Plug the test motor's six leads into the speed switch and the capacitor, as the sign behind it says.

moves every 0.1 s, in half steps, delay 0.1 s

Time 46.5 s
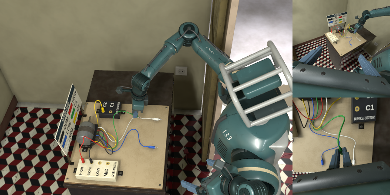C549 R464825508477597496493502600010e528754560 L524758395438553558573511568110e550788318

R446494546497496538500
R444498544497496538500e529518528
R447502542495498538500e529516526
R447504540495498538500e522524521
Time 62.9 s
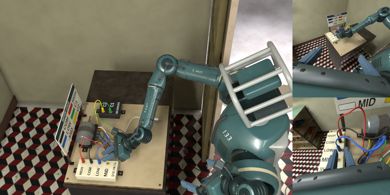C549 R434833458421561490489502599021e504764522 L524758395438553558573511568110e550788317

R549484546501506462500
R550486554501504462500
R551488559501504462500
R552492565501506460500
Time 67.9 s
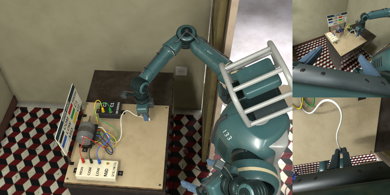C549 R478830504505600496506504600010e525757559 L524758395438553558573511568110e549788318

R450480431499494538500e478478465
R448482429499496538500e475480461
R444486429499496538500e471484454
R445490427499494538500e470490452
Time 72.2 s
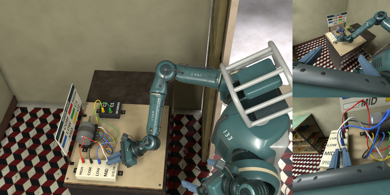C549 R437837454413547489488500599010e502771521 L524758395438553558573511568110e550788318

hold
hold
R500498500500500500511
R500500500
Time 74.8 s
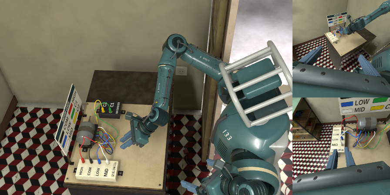C549 R456808456430570491487500599021e512744529 L524758395438553558573511568110e549788318

hold
hold
hold
hold
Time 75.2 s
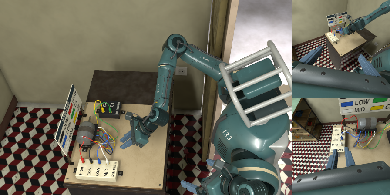C549 R456808456430570491487500599021e512744529 L524758395438553558573511568110e549788318

done
